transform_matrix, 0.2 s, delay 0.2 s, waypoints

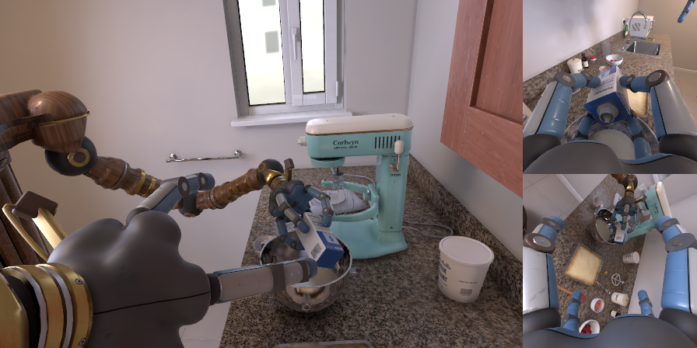R 641 -253 1356, 18 81 -56, 98 -9 18, 195, tips 0 -110 179, 109 0 179, 0 109 179, -109 0 179. L 765 96 1178, 43 -88 -20, -58 -44 68, 53, tips 0 36 178, 36 -1 178, -1 -36 178, -36 -1 177. Camera 753 -508 1586, -15 91 -38, 99 12 -10
right matrix: -0.099 0.979 0.180 0.641 0.581 -0.090 0.809 -0.253 0.808 0.185 -0.560 1.356; gripper: 0.195; thumb: 0.000 -0.110 0.179; index: 0.109 0.000 0.179; middle: 0.000 0.109 0.179; ring: -0.109 0.000 0.179
left matrix: 0.691 -0.584 0.427 0.765 0.176 -0.437 -0.882 0.096 0.702 0.684 -0.200 1.178; gripper: 0.053; thumb: 0.000 0.036 0.178; index: 0.036 -0.001 0.178; middle: -0.001 -0.036 0.178; ring: -0.036 -0.001 0.177

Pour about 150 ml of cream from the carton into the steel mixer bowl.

right matrix: -0.099 0.978 0.181 0.640 0.582 -0.090 0.808 -0.252 0.807 0.186 -0.560 1.356
left matrix: 0.669 -0.605 0.432 0.765 0.231 -0.384 -0.894 0.095 0.707 0.698 -0.117 1.183; gripper: 0.038; thumb: 0.000 0.026 0.173; index: 0.022 0.001 0.172; middle: 0.000 -0.021 0.172; ring: -0.021 0.000 0.171
